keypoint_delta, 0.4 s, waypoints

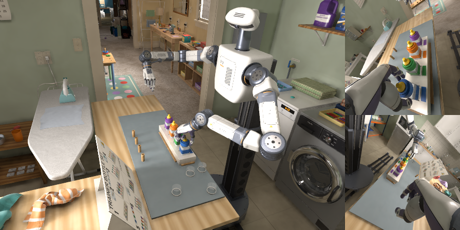R -122 640 1463, 0 100 -1, 35 -1 -94, 16, tips 15 25 124, 15 69 126, 6 43 74, -10 40 66, -22 39 59. L 96 741 997, 1 100 0, 84 -1 -55, 57, tips 15 -10 124, 24 -83 126, 6 -83 125, -10 -41 66, -21 -39 59. Base. Camera 866, 2 50 86, 100 -4 0

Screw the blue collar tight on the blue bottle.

R500500500501500496498500505t500500500i500500500m500500500r500500500l500500499 L499499499502501566494500432t500497500i500501500m500501500r500500500l500500500 B500500500
